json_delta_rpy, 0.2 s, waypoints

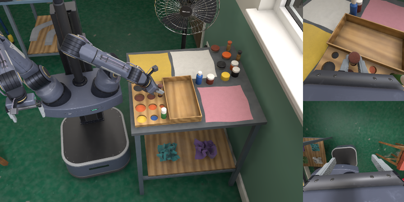R 396 -204 216, 0 0 -100, 0 -100 0, 110. L 238 432 60, -11 64 -76, 99 17 0, 23. Base. Camera 1289 149 1238, -64 14 -76, 23 97 -1

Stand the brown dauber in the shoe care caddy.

{"right": {"position": {"x": 0.0, "y": -0.3, "z": -0.1}}, "left": {"position": {"x": 0.2, "y": 0.3, "z": -1.3}, "rotation": {"roll": 0.0, "pitch": -0.1, "yaw": -0.2}, "grip": 0.18}}
